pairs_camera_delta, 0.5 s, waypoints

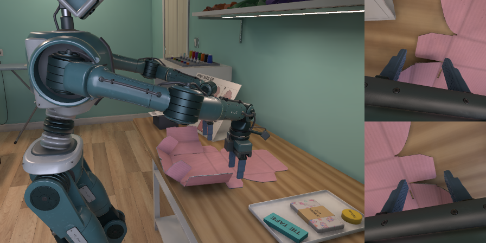R 184 164 1011, -3 93 36, 21 36 -91, 66. L 113 61 1327, 0 97 26, 20 26 -94, 66. Base. Camera 530, 1 -95 -31

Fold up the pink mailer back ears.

R: position x=+0 y=+23 z=+10 rotation rx=+0.1 ry=+0.0 rz=-0.1 | L: position x=+2 y=+25 z=+5 rotation rx=+0.0 ry=+0.1 rz=-0.2
